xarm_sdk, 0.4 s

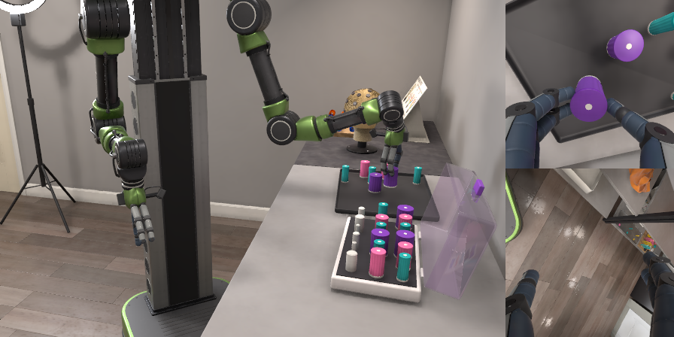R 335 -219 32, 49 0 -87, 87 0 49, 126, tips 0 -75 146, 12 74 147, -12 74 147. L 357 617 117, 0 1 -100, -46 89 1, 36, tips 0 27 145, 12 -27 146, -12 -26 146. Base. Camera 1506 -439 636, -85 40 -33, 43 90 0
right.set_servo_cartesian([334.9, -218.8, 32.3, 150.4, -0.1, 89.8])
right.set_gripper_position(850)
right.move_thumb(0.0, -74.9, 145.6)
right.move_index(11.5, 73.7, 146.7)
right.move_middle(-11.5, 73.7, 146.7)
left.set_servo_cartesian([357.2, 616.9, 116.6, 179.6, -0.1, -152.3])
left.set_gripper_position(243)
left.move_thumb(0.0, 26.9, 144.8)
left.move_index(11.5, -26.6, 146.4)
left.move_middle(-11.5, -26.0, 146.3)
base.move(0.0, 0.0, 0.0)

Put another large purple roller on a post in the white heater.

right.set_servo_cartesian([334.8, -218.7, 32.4, 150.3, -0.2, 89.8])
right.move_index(11.5, 73.6, 146.8)
right.move_middle(-11.5, 73.6, 146.8)
left.set_servo_cartesian([435.2, 522.5, 147.3, 180.5, -0.8, -161.9])
left.set_gripper_position(142)
left.move_thumb(0.0, 14.6, 141.4)
left.move_index(11.5, -15.7, 143.5)
left.move_middle(-11.5, -16.2, 143.6)
base.move(-0.1, 0.0, 0.0)
